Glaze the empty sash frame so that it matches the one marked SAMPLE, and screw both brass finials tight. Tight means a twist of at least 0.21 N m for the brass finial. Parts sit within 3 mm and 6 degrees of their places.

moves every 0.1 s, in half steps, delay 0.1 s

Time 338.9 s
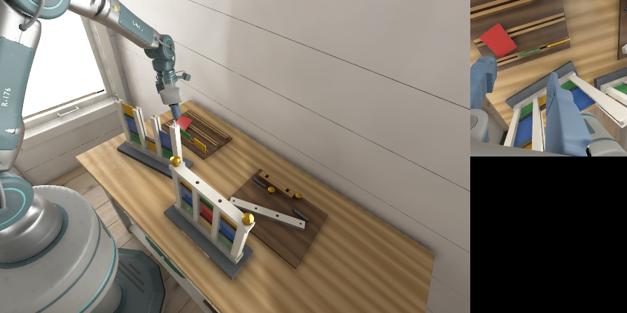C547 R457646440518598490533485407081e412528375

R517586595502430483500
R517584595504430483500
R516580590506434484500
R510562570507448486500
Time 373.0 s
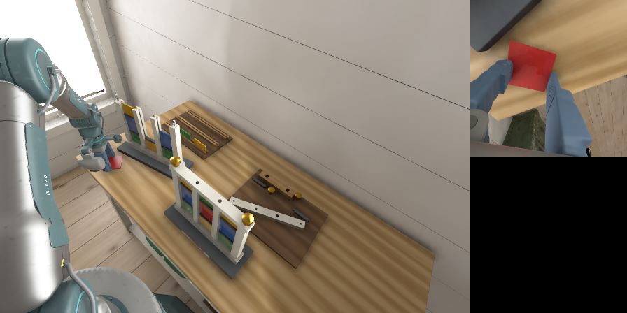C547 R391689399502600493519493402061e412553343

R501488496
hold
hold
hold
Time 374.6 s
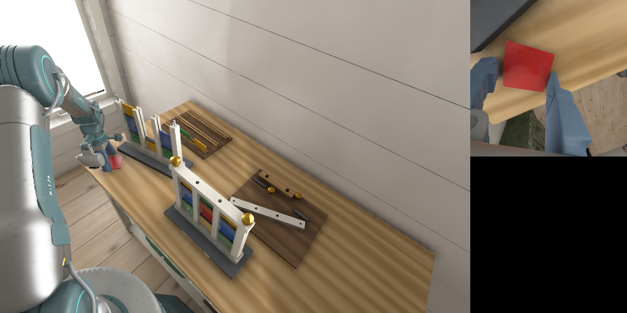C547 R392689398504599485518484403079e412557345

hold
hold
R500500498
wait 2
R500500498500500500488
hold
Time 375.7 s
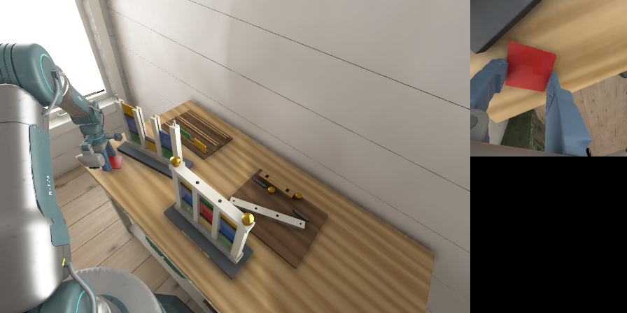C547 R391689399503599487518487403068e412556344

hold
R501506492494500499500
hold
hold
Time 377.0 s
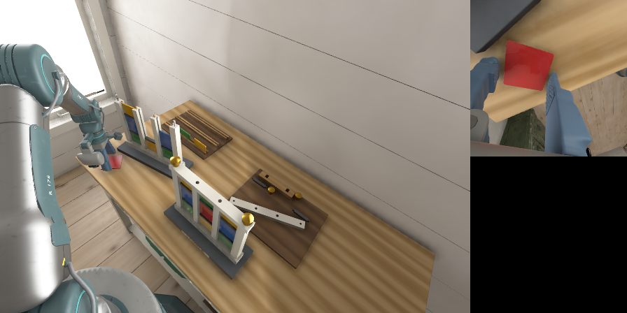C547 R391688399504599485518484403078e412556345

R503498494504500503500
R501500494504500503500
R501500496
R498502498
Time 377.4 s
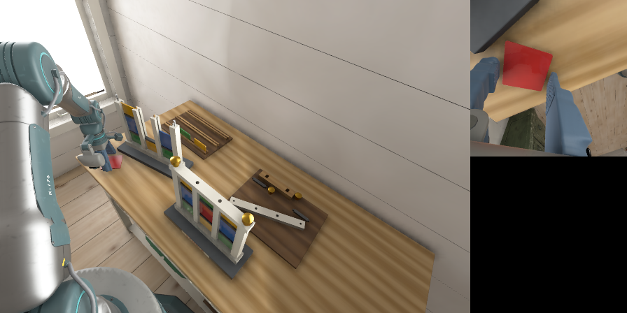C547 R392688398503599486518486403078e412555344

R500502498
hold
R500500498
R500500498
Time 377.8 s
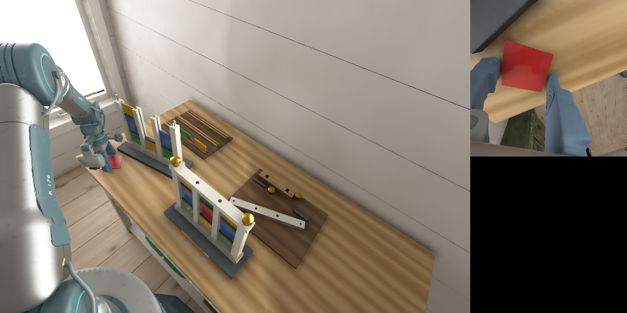C547 R392689398503599486518486403078e412556344

R500500498500500500495
hold
R500498498
hold
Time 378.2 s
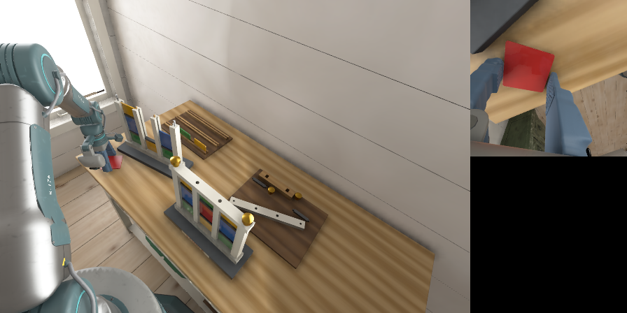C547 R391689398503599486518486403073e412556345

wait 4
R501498494
R501498492
R502498490
R502500488
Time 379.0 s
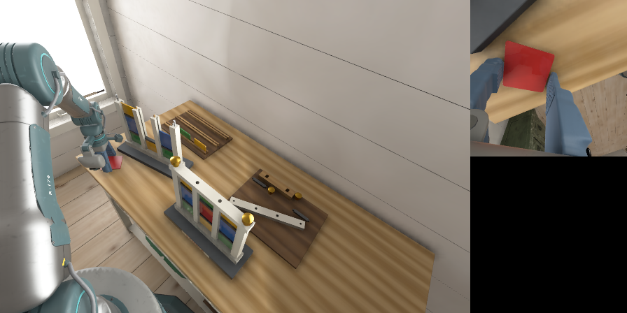C547 R392689398503599487518486403074e412556344

R503500484
R504498478
R505498472
R506498469
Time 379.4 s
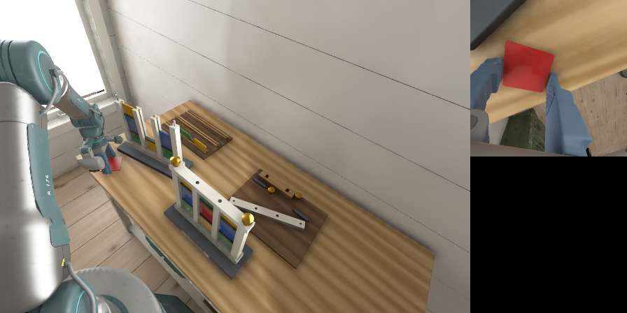C547 R392689396503599487518487403074e412554343

R506498467
R507500465
R507500463
R507498463
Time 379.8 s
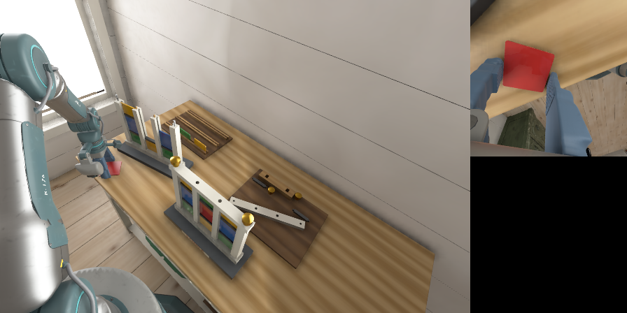C547 R393689390503599487518487403074e412551341

R507498465
R506500467
R506500471
R505498474
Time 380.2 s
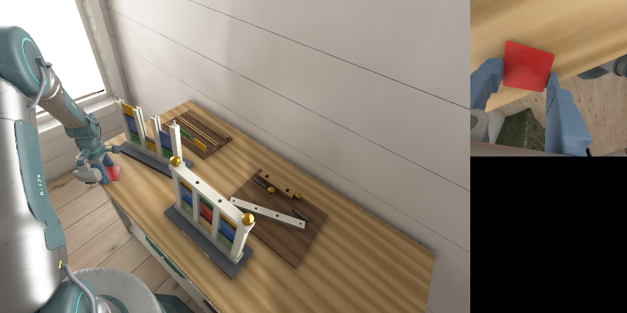C547 R394689383503599487518487403074e412548339

R504498478
R503500484
R502500490
hold
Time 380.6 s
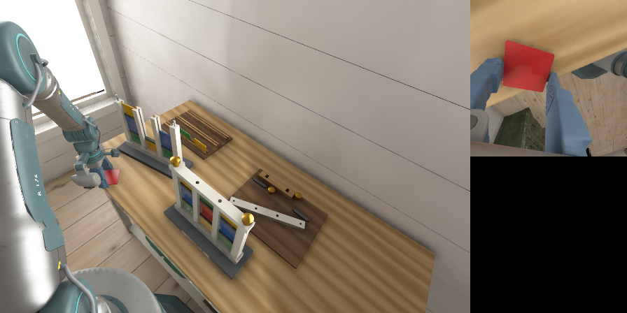C547 R395689379503599487518487403074e412546338

hold
R503498494498498500500
R503498493498496500500
R504500491498492500500
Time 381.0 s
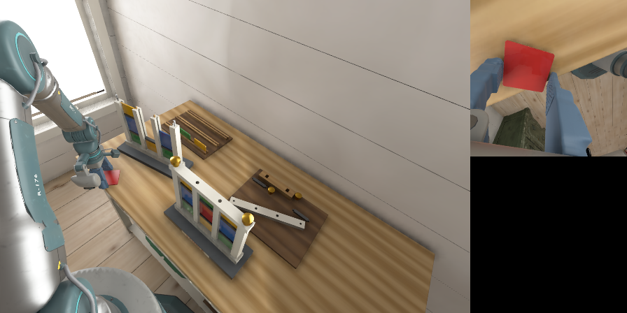C547 R395689378503599487519487403074e413545337

R506500491500488500500
R509500486500484500500
R510500484498482500500
R513500481498480499500
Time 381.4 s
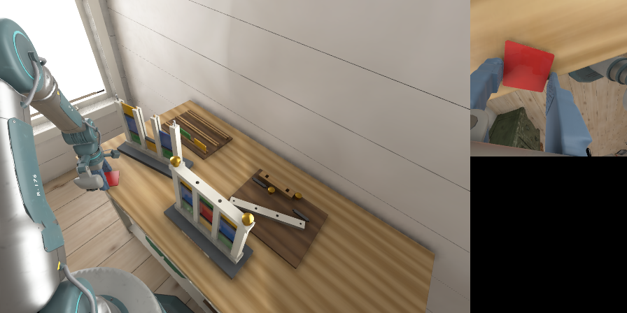C547 R397689377504599488527487405074e413545337

R514500481498478499500
R517500481498476499500
R518500481498474499500
R520500480498474499500
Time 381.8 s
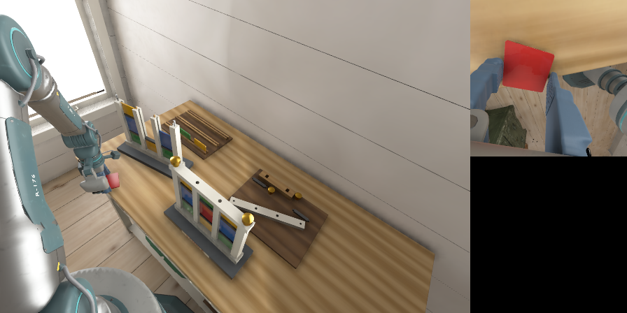C547 R399689374505599488542487410074e413543336

R520500481499474497500
R520500484499474497500
R521500485498474499500
R520500485498476499500
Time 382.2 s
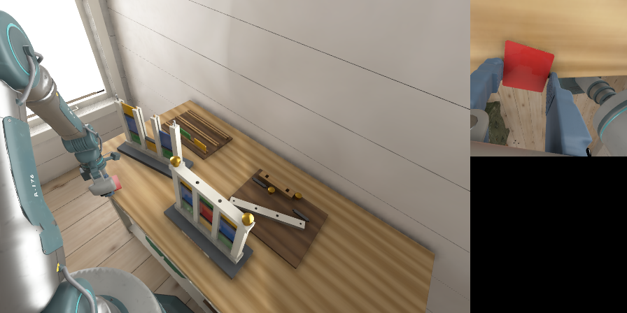C547 R403689371508599490557487419074e414541334

R521500486498478499500
R521500486498478499500
R521500489498480499500
R517500491500484497500
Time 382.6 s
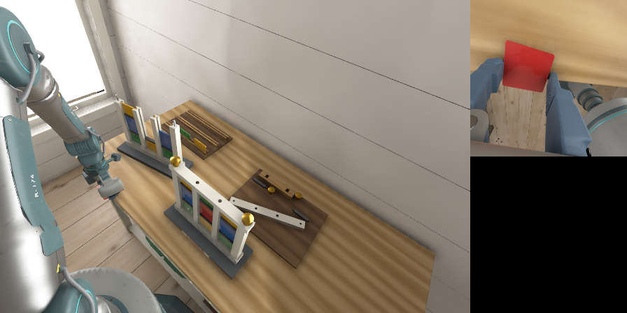C547 R407689368509599491570487429074e416540334

R513500493499486499500
R509500495499490499500
R507500496
hold
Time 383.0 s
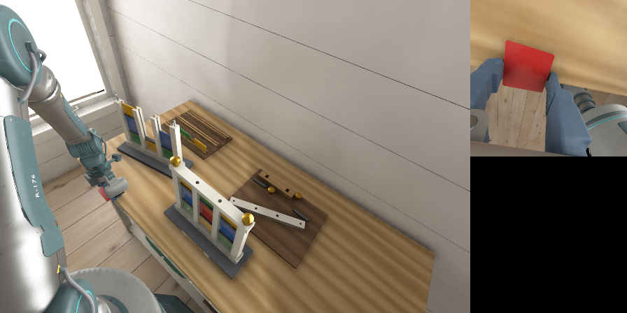C547 R409689367509599491575487435074e417539333

hold
hold
R500480500
R500460500
R498446501
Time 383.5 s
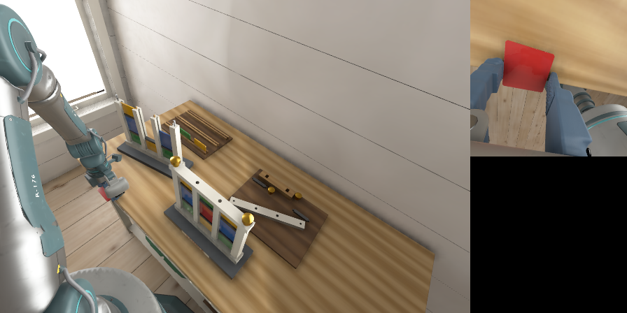C547 R409688367510599491575487436073e417539333

R499452498500496497500
R495470494495486488500
R489488491489474478500
R484500487487462464500
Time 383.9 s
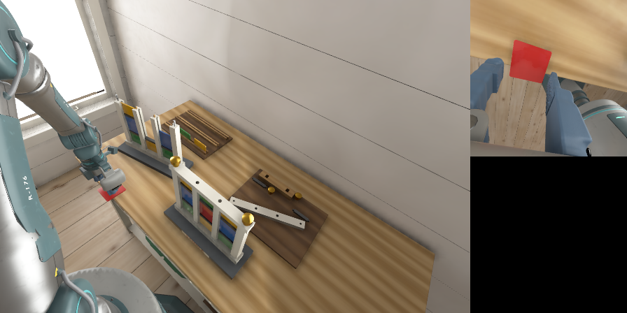C547 R409679367513599491577484439073e417533328

R482500485488452455500
R482498485489444443500
R481496487493438435460
R477496489499432424460
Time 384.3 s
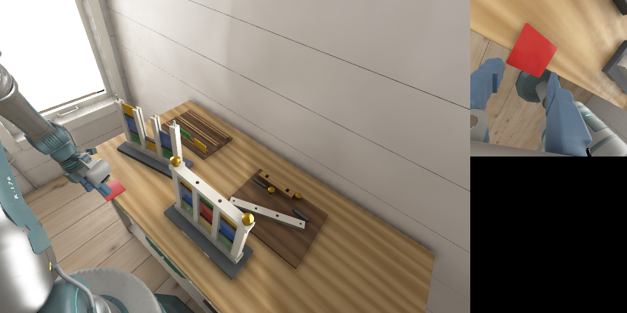C547 R406680365545589491583455468073e402541328

R476494491507428419460
R473492494514428419463
R472490494518428421500
R470492496520430429500
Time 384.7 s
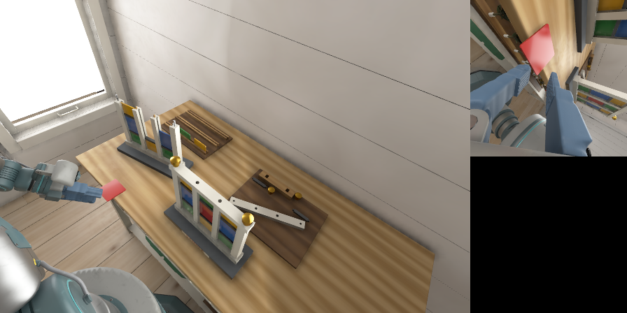C547 R401679364581553525554416501033e376557322

R470492495520434435500
R473494495519442449500
R479498495516452460500
R490516496510472477500
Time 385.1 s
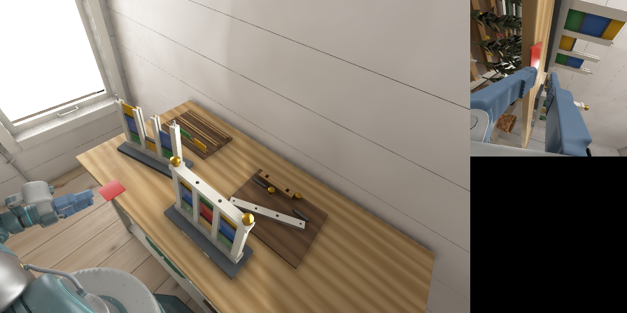C547 R394677364575510566510401504022e359577312

R497538497
R501546499
R504544499
R503526500
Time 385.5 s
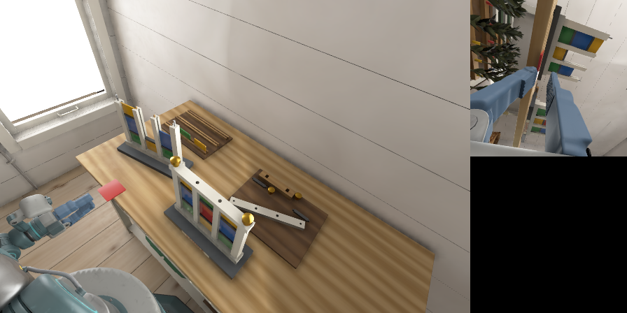C547 R393683363566500575500400500022e355589311

R501510499
hold
hold
hold
R503498500
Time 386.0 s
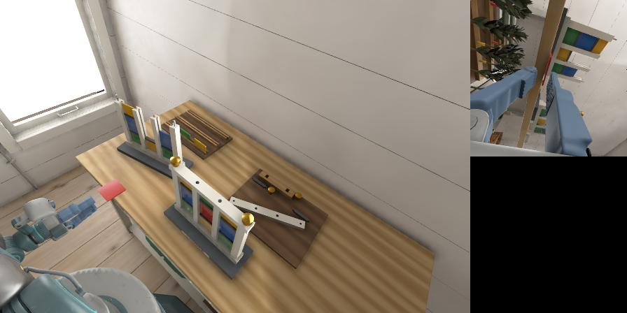C547 R393687363566500575500400500022e355592312

R507498505500498500500
R509498508
R509498508
R508498506
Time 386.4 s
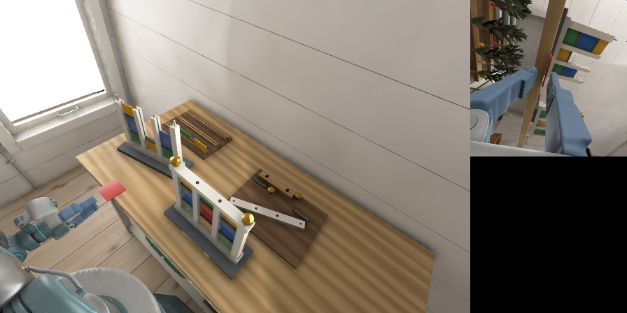C547 R394687364566500575500400500022e355592313

R508496506
R508496506
R509498508
R509498508
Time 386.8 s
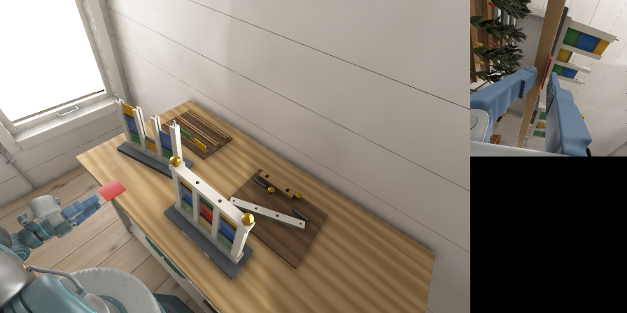C547 R395687366566500575500400500022e356592314

R509498508500498500500
R508498506
R508500506
R508498506
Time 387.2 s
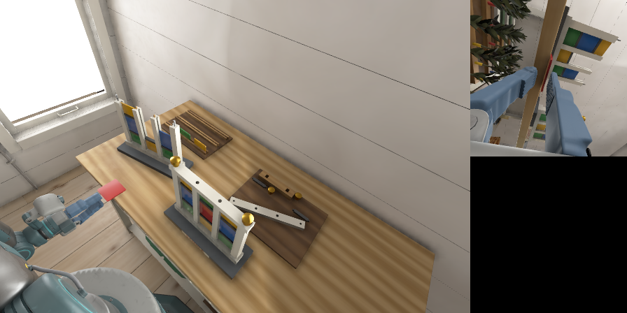C547 R397687368565500576500400500022e357592316

R507498508
R508498506
R508500506
R509498508
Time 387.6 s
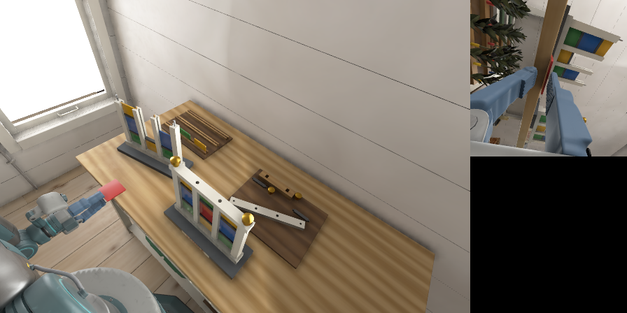C547 R398687370565500576500400500022e359592318

R508498509
R508498506
R508498506
R507498505
